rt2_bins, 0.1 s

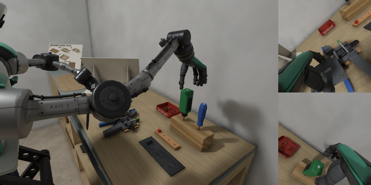R 719 -198 265, 1 0 -100, 100 1 1, 74, tips 15 2 124, 21 91 125, 4 92 125, -12 92 122, -28 94 108. L 454 89 85, -1 0 -100, -100 1 1, 76, tips 15 0 126, 23 -91 126, 6 -92 125, -10 -43 56, -22 -42 51. Base. Camera 190 -629 508, 49 77 -40, 84 -53 0

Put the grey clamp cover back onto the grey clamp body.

0 128 128 128 128 128 128 57 128 128 128 128 128 128 128 128 128 128 128 128 128 128 128 138 116 127 128 128 128 90 128 128 128 128 128 128 128 128 128 128 128 128 128 128 128 128 128 128
